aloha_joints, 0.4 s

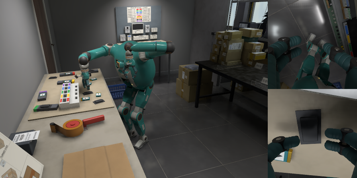R joints 110 24 -62 59 -100 98 -11, 592 23 49, 1 0 -100, -37 -93 0, 39, tips 0 -29 130, 12 27 131, -12 27 131. L joints 128 103 -86 132 -67 90 -4, 361 296 144, 0 -1 -100, 50 -86 0, 38, tips 0 28 145, 12 -27 146, -12 -27 146. Torso joints 399. Base. Camera 1425 1285 637, -69 -62 -38, -66 75 -3
[2.235, 1.795, -1.497, 2.301, -1.173, 1.568, -0.070, 0.30, 0.000, 0.028, 0.145, 0.012, -0.027, 0.146, -0.012, -0.027, 0.146, 1.918, 0.414, -1.083, 1.022, -1.743, 1.710, -0.199, 0.31, 0.000, -0.029, 0.130, 0.012, 0.027, 0.131, -0.012, 0.027, 0.131, 0.399, 0.000, 0.000, 0.000]

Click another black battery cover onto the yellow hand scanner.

[2.217, 1.810, -1.503, 2.308, -1.191, 1.556, -0.076, 0.30, 0.000, 0.028, 0.145, 0.012, -0.027, 0.146, -0.012, -0.027, 0.146, 1.920, 0.399, -1.086, 1.007, -1.747, 1.697, -0.207, 0.31, 0.000, -0.029, 0.130, 0.012, 0.027, 0.131, -0.012, 0.027, 0.131, 0.399, 0.000, 0.000, 0.000]
